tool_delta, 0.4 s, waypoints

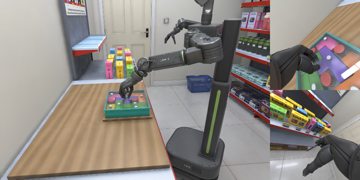R 333 249 1684, 0 100 0, -85 0 53, 81, tips 13 -10 103, 18 89 104, 3 90 105, -11 90 102, -24 88 86. L -52 399 831, -2 100 1, 100 2 6, 8, tips 13 -29 104, 19 -51 105, 5 -50 105, -9 -36 47, -18 -35 43. Base. Camera 490, -1 40 92, 100 2 0

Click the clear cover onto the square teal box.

R500500500t500500500 L500499490500500500512t500507500i500495500m500495500r500501501l500501501 B500500500
